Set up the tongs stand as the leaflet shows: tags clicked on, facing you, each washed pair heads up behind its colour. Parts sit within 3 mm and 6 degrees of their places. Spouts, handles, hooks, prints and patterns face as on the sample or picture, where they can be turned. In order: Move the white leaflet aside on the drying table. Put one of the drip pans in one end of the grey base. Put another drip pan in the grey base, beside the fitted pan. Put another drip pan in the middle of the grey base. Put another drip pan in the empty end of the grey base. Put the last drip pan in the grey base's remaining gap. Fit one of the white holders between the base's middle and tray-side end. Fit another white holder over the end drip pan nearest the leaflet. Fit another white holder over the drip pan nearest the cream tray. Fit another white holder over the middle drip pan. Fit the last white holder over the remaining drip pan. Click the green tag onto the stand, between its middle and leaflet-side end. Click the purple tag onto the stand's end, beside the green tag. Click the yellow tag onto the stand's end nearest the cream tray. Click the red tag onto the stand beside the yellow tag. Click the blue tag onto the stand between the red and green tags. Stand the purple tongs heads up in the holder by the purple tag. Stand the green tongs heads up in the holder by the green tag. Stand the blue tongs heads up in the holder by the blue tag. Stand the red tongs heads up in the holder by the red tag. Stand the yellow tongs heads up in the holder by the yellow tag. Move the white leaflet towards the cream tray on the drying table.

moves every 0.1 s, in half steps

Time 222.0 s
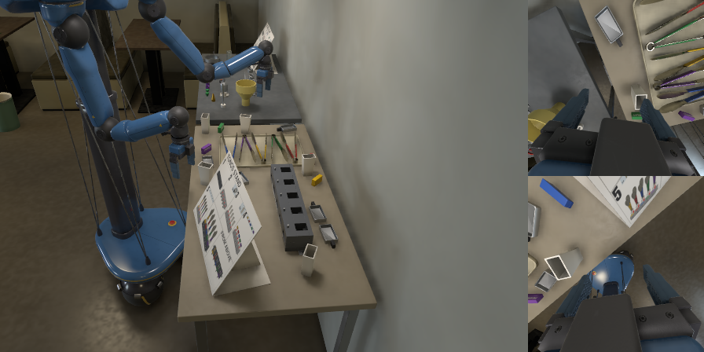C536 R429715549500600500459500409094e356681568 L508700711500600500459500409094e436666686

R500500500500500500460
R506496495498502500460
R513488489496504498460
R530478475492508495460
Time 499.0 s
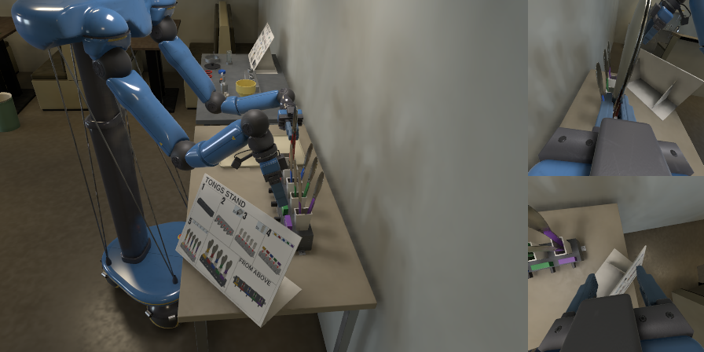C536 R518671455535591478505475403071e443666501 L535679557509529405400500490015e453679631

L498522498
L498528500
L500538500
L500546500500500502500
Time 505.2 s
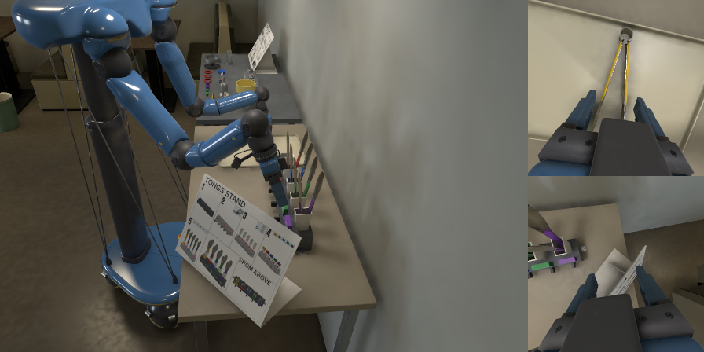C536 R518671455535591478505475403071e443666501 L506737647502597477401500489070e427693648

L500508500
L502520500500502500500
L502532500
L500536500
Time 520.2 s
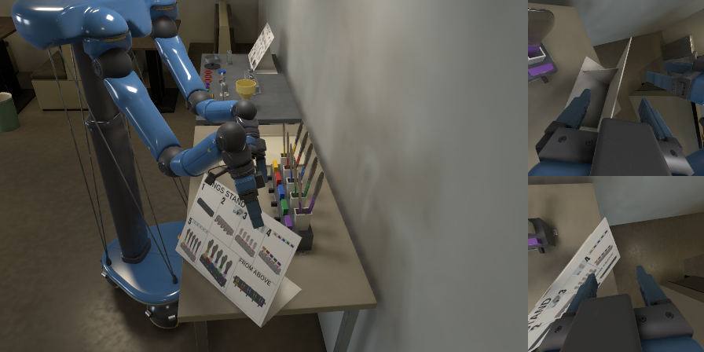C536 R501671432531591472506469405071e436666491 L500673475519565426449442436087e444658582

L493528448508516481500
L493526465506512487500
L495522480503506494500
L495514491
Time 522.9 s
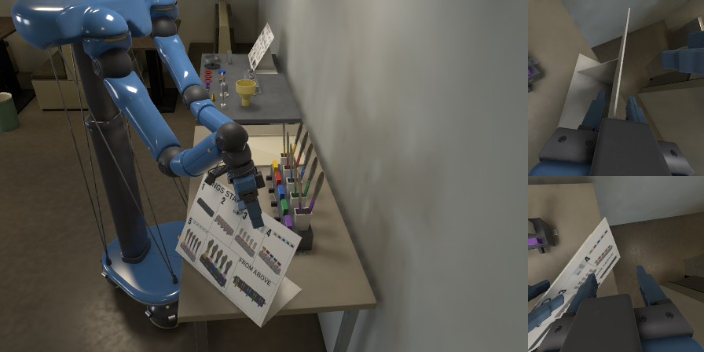C536 R501671432531591472506469405071e436666491 L494690463520566428439451438040e442649575

L494510497
L498504498
hold
L500500502
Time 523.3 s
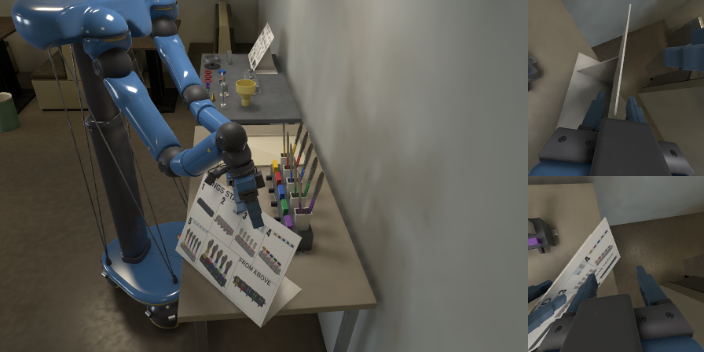C536 R501671432531591472506469405071e436666491 L494691463520566428439450438040e442648574

hold
hold
L500500500500500500460
hold
hold
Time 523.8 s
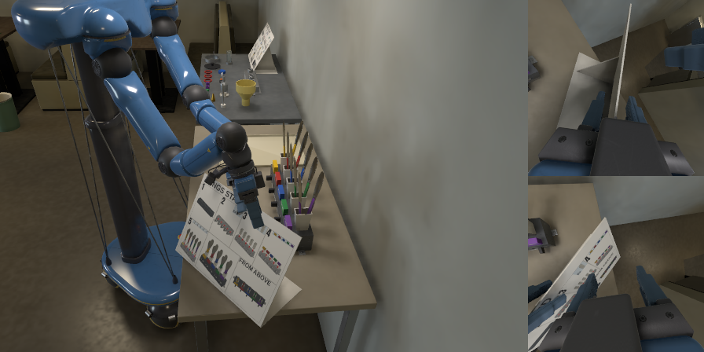C536 R501671432531591472506469405071e436666491 L494691463520566428439450438040e442649574

hold
hold
hold
hold
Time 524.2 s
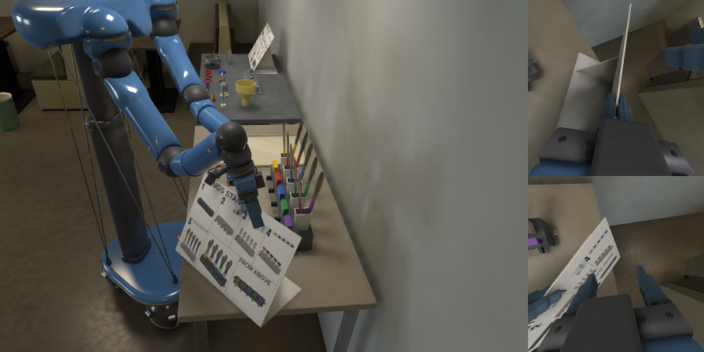C536 R501671432531591472506469405071e436666491 L494691463520566428439450438007e442649574

hold
R500494500498500498500 L498494500
R498482502496500497500 L498486500
R498464502493500491500 L500468500
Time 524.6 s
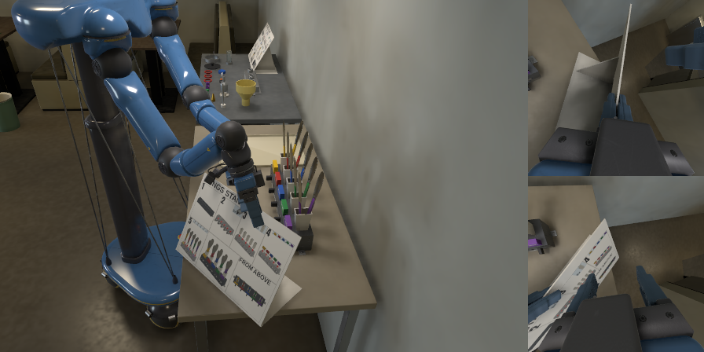C536 R501669432532590471505467406071e436666491 L494690463520567428439451438007e441649574

R496442503488500485500 L500448500
R495434505486500484500 L496446513498508502500
R497438504486500486500 L489456536500522502500
R499450504489500489500 L485474554502530500500
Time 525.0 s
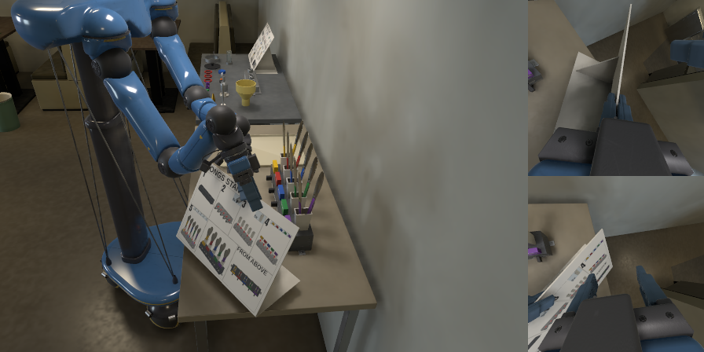C536 R501656432542583462501458409071e435666491 L493680466513568428435451442007e443651576

R500466502493500493500 L484484559500532500500
R500484502496500497500 L484494561498532500500
R500494500498500498500 L484500559498532500500
L483504553498532500500
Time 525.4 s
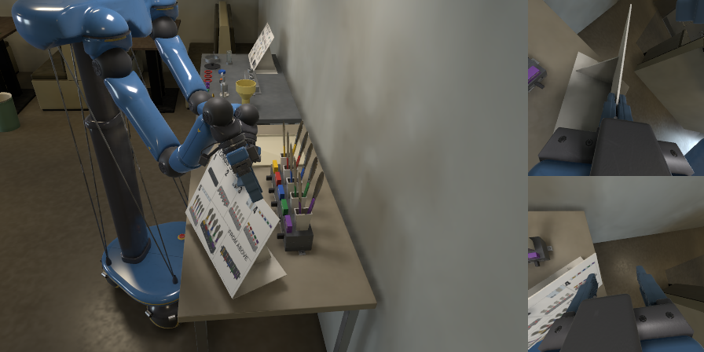C536 R501652433545580459500454411071e436666491 L489679480495568427422452460007e445659584

L485506542496528501500
L490512532496522503500
L492520519496514503500
L497520510498506500500
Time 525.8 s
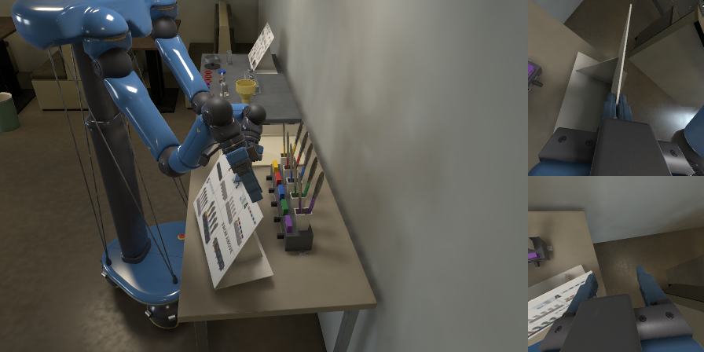C536 R501652433545580459500455411071e436666491 L487681487482566427417450475007e447662589

L499514504
L498506500
hold
L498498500498500502500
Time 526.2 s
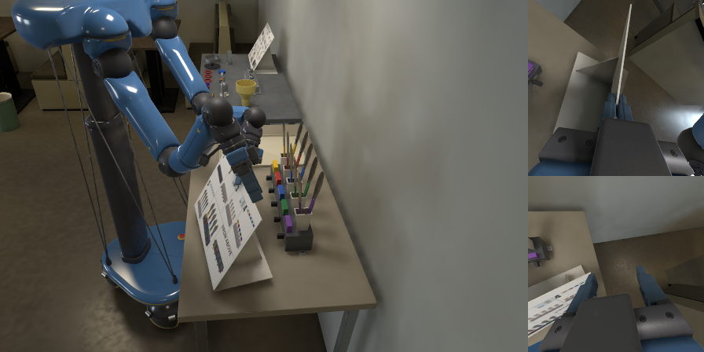C536 R501652432545580459500455411071e436666491 L487684487482567428417451475007e447662589

hold
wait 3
R498498502
hold
R498498502
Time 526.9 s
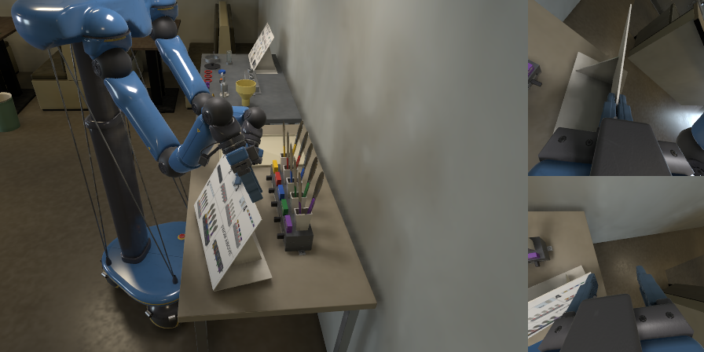C536 R501652433545580459500455411071e436666491 L487684487482566427417450476007e447662589

hold
hold
L498502502500500502500
L498510502501500504500
L500514502
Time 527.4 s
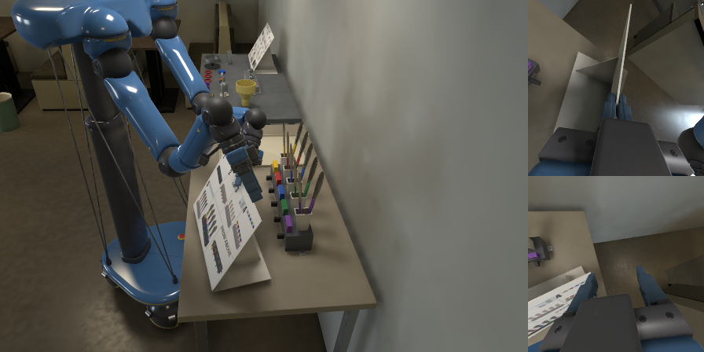C536 R501652433545580459500455411071e436666491 L487686487481566427417449475007e447662589

L500512502
L498512502
L498512500
L498510500
